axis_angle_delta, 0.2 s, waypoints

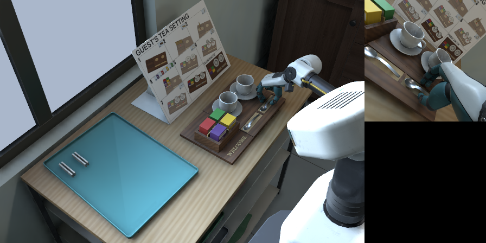R 481 -585 34, 1 0 -100, 99 14 1, 22, tips 16 31 123, 23 67 125, 6 68 125, -10 40 62, -21 40 56. Base. Camera 0 431 1061, 46 -51 -72, -75 -66 -1

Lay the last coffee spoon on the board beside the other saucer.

position: 0.0 0.0 2.2; rotation: -0.72 0.60 0.34 0.1; gripper: 1.9; thumb: 0.0 0.2 0.0; index: 0.0 -0.2 0.0; middle: 0.0 -0.1 0.0; ring: 0.0 0.1 -0.2; little: 0.0 0.1 -0.2
base: 0.0 0.0 0.0
